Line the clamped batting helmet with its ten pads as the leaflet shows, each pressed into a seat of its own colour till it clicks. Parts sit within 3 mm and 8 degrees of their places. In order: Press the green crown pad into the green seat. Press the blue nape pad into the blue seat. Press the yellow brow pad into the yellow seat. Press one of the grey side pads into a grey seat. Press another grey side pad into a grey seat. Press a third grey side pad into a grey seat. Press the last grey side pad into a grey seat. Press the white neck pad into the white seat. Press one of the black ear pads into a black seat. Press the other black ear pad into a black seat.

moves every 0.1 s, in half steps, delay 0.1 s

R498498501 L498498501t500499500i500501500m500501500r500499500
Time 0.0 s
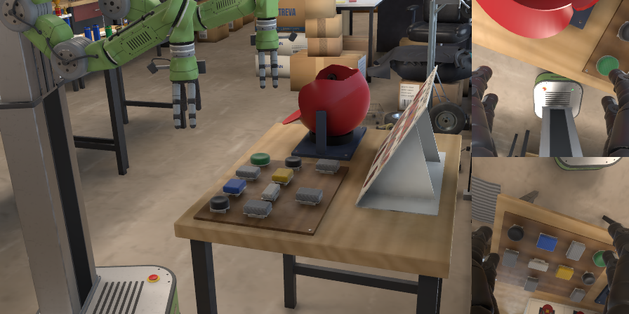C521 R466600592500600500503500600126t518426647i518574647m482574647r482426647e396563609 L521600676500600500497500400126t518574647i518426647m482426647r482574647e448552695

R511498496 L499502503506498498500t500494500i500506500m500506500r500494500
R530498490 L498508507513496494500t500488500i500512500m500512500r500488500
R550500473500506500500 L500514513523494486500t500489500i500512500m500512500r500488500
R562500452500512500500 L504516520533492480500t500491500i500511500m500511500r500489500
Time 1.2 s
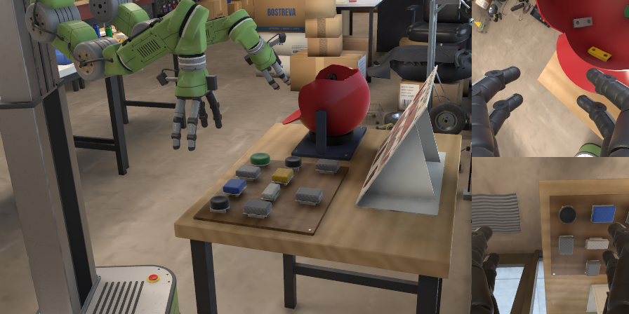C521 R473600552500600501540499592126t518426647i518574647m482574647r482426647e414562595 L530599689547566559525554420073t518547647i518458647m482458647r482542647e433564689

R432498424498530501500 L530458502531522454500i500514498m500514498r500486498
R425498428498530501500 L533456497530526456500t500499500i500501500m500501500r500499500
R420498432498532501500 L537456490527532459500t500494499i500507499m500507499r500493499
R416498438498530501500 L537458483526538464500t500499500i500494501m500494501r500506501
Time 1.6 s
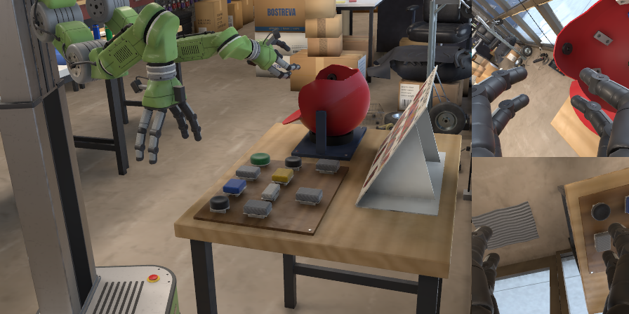C521 R458600535500600501560499580126t518426647i518574647m482574647r482426647e410562590 L538589688574532559531562428060t518541647i518465646m482465646r482535646e426570690

R415498446498528501500 L537464479525542468500i500496500m500496500r500504500
R417498454499528503500 L539466477525546473500t500502500
R429498465499524503500 L535474478524550477500
R446498476498518501500 L532480477523552482500
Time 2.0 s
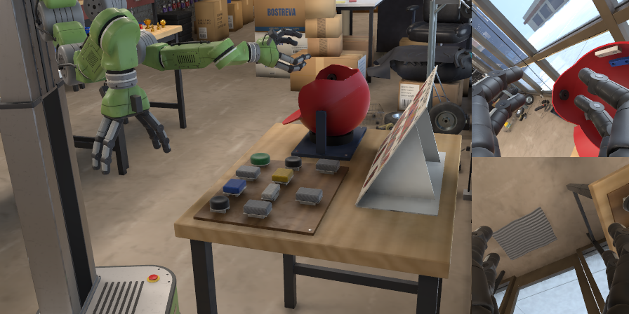C521 R440600523500600500576499565126t518426647i518574647m482574647r482426647e405562587 L548580682593505536523569431063t518540647i518461647m482461647r482539647e421574695

R468498487498510501500 L527488480523554488500
R487498498e494464508 L523488486523554492500e491508518
L513492496523554494500
L505492503524554496500
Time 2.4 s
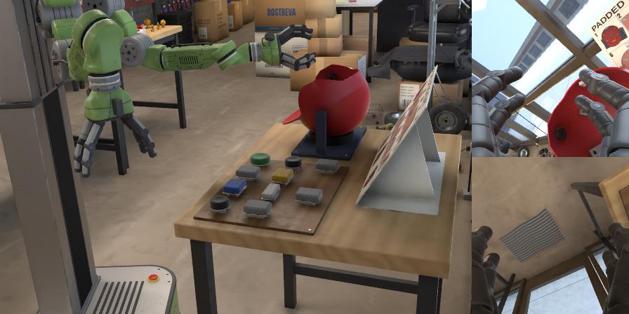C521 R434600520500600500580500560126t518426647i518574647m482574647r482426647e403560587 L554577677600494498503579439063t518540647i518460646m482460646r482540646e418577701

R499498503500500500500 L492498509523554499500
R498498501 L481496513523554501500
L468504517525554506500
L458512518527552512500
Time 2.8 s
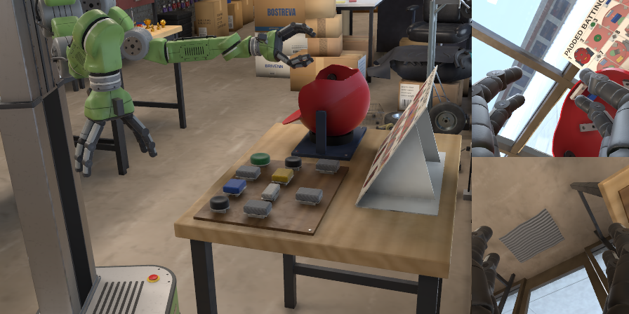C521 R435600521500600500580500560126t518426647i518574647m482574647r482426647e403558587 L552577677591498459482588457063t518540647i518460646m482460646r482540646e417573707

L450524521528546520500
L446534520528542527500
L443542519529538535500
L441544518528532539500
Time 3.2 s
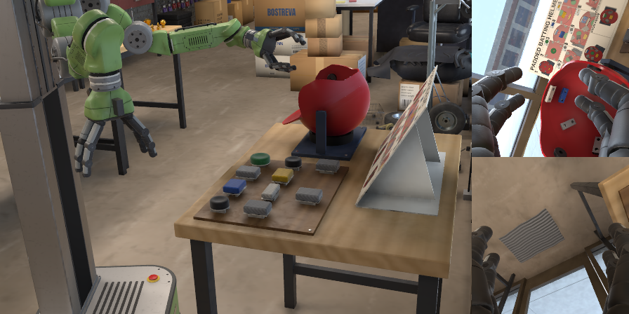C521 R435600521500600500580500560126t518426647i518574647m482574647r482426647e403558587 L540584679571523433458589485063t518540647i518460646m482460646r482540646e419569711

L440546516529524543500
L439544514532520546500
L439540512533514548500
L440536510535508547500
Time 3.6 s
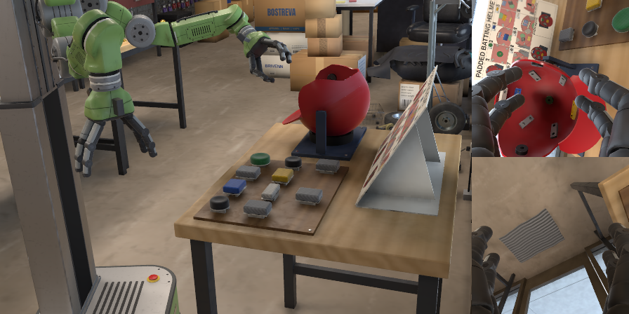C521 R435600521500600500580500560126t518426647i518574647m482574647r482426647e403558588 L527595682546557432431571513063t518540647i518460646m482460646r482540646e421564713

L440532503537504547500
L440524497538502544500
L439518489541500541500
L436512479544498538500
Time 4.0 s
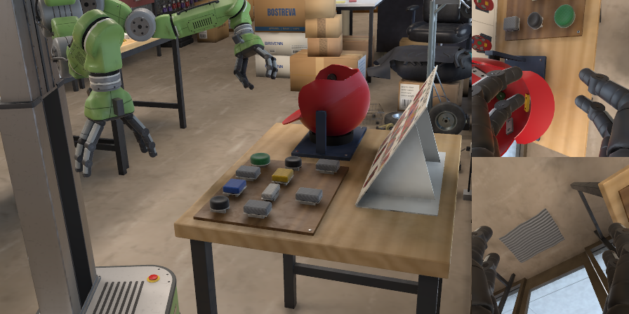C521 R435600521500600500580500560126t518426647i518574647m482574647r482426647e403558588 L513603682521585452413539530063t518540647i518460646m482460646r482540646e423559710

L433504470545500533500
L432500462543502528500
L444496464536502520500
L456496470527502512500
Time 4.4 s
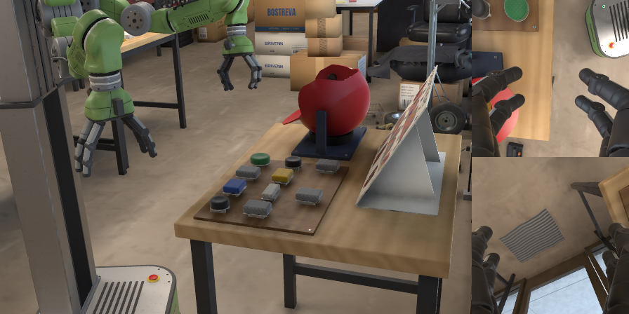C521 R435600520500600500580500560126t518426647i518574647m482574647r482426647e403558588 L498604676501598482407508537063t518540647i518460646m482460646r482540646e423553704

L471496482517502507500
L487498494
hold
hold
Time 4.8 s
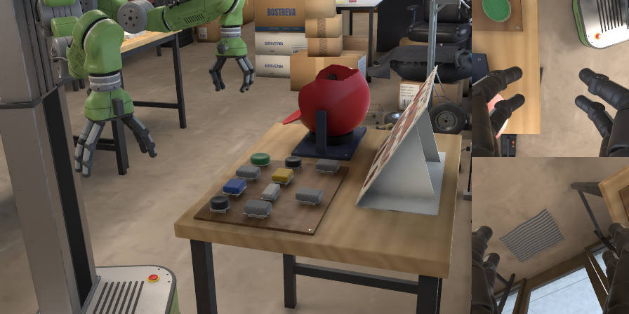C521 R435600520500600500580500560126t518426647i518574647m482574647r482426647e403558588 L494604673497600492407500538063t518540647i518460646m482460646r482540646e422551701

hold
hold
L496498501
R496496501
L497498503
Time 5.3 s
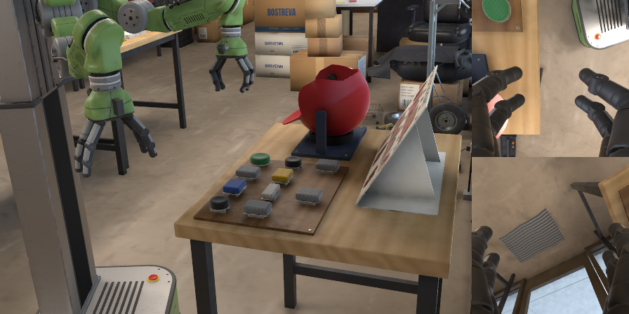C521 R435600520500600500580500560126t518426647i518574647m482574647r482426647e403558588 L494604673497600492408500538063t518540647i518460646m482460646r482540646e422551700

R497498503 L497498503
hold
hold
B501499499
B508493491
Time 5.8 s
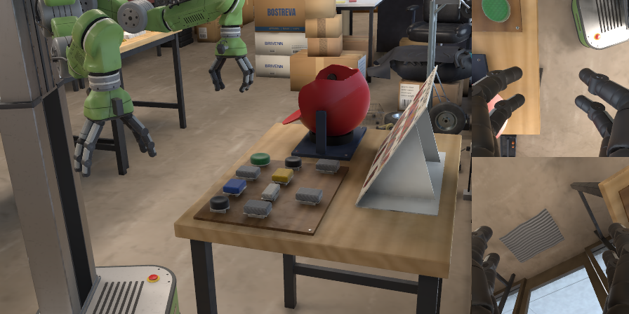C521 R434600521500600500580500560126t518426647i518574647m482574647r482426647e403558588 L493604673497600492408500538063t518540647i518460646m482460646r482540646e422551701

B519482477
B529472465
B534467459
B534467459
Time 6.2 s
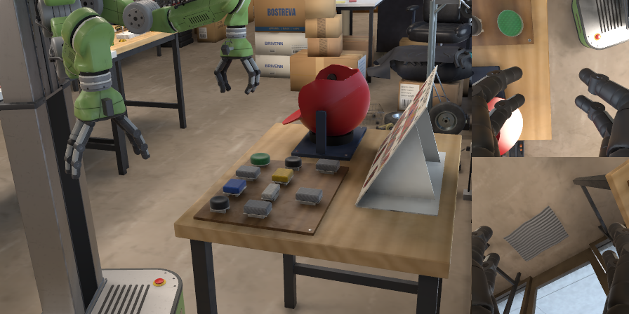C521 R431598512501600499583500555126t518426647i518574647m482574647r482426647e405558579 L500603661497600491410501544063t518540647i518460646m482460646r482540646e431551690

B529472466
B518483479
hold
hold
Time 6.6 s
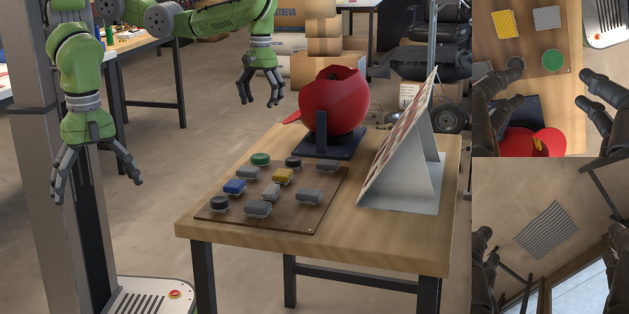C521 R431601490499600501588500547126t518426647i518574647m482574647r482426647e408558564 L513605631495600494415499553063t518540647i518460646m482460646r482540646e445551672

hold
hold
hold
hold
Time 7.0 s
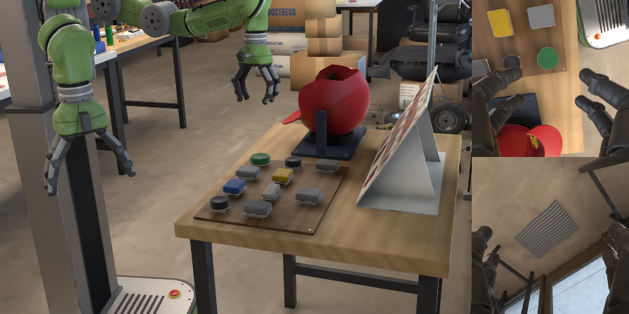C521 R427598495501600499588500547126t518426647i518574647m482574647r482426647e408558564 L510603636496600492415501552063t518540647i518460646m482460646r482540646e445551673

hold
hold
hold
hold
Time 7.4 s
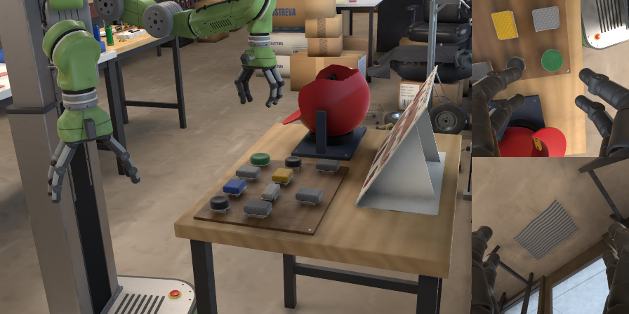C521 R429600492500600501588500547126t518426647i518574647m482574647r482426647e408558564 L512604633495600493415500553063t518540647i518460646m482460646r482540646e446551672

R497500504 L497500504
R502512499e503512496 L502512499e504510498
R503526496e501524497 L503526496e504524498
R500538500e500536500 L500538500e500536500
